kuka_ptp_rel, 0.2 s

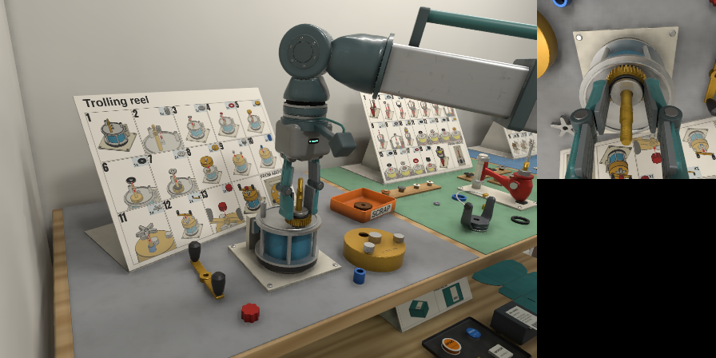R joints 47 99 135 135 0 -99 43, 537 -531 116, 0 0 -100, 100 -1 0, 32. Torso joints 566. Base. Camera 846 -104 336, -48 -82 -32, -87 50 3

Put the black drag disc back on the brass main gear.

PTP_REL {A1 0.00, A2 -0.06, A3 0.1, A4 0.1, A5 0.00, A6 0.05, A7 -0.50}
GRIP(42.7)
